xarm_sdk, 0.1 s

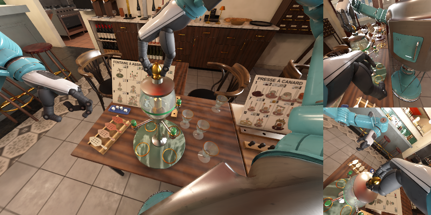R 390 -146 427, 0 -1 -100, 76 65 -1, 17, tips 15 31 124, 24 63 125, 6 62 125. L 420 105 327, -46 13 -88, 26 97 1, 34, tips 15 -13 111, 16 -81 111, 6 -43 74. Base. Camera 149 -36 574, 60 -30 -74, -45 -89 0
right.set_servo_cartesian([390.5, -146.1, 427.2, -179.5, 0.1, 130.3])
right.set_gripper_position(149)
right.move_thumb(15.0, 31.0, 124.0)
right.move_index(23.8, 63.2, 125.0)
right.move_middle(6.2, 62.4, 125.0)
left.set_servo_cartesian([420.1, 104.8, 327.4, 179.6, -28.6, 165.4])
left.set_gripper_position(302)
left.move_thumb(15.3, -13.1, 110.7)
left.move_index(15.7, -80.9, 111.5)
left.move_middle(6.2, -43.4, 74.2)
base.move(0.0, 0.0, 0.0)

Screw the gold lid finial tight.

right.set_servo_cartesian([391.8, -145.6, 429.2, -179.5, 0.1, 103.8])
right.set_gripper_position(19)
right.move_thumb(17.3, 48.5, 118.7)
right.move_index(22.1, 55.1, 122.7)
right.move_middle(5.5, 54.9, 121.7)
left.set_servo_cartesian([420.2, 105.2, 327.5, 179.6, -28.5, 165.3])
left.move_thumb(15.2, -13.1, 110.7)
left.move_index(15.6, -80.9, 111.5)
left.move_middle(6.2, -43.4, 74.3)
base.move(0.1, 0.2, 0.0)
